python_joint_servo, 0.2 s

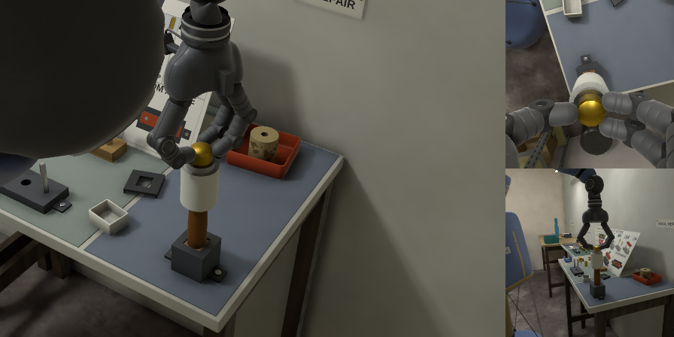R joints 134 27 -114 106 -77 36 147, 703 -92 223, 1 0 -100, 95 31 1, 22, tips 0 -23 158, 15 21 160, -15 21 160. Torso joints 462. Base. Camera 416 -749 756, 39 69 -61, 90 -43 9
arm.servo_j([2.344, 0.463, -1.987, 1.847, -1.347, 0.633, 2.572])
arm.gripper.move(0.022)
arm.move_thumb(0.000, -0.023, 0.158)
arm.move_index(0.015, 0.021, 0.160)
arm.move_middle(-0.015, 0.021, 0.160)
torso.move(0.462)
base.move(0.000, 0.000, 0.000)

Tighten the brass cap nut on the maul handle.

arm.servo_j([2.343, 0.462, -1.988, 1.846, -1.347, 0.635, 2.565])
arm.gripper.move(0.007)
arm.move_thumb(0.000, -0.012, 0.153)
arm.move_index(0.015, 0.011, 0.155)
arm.move_middle(-0.015, 0.009, 0.155)
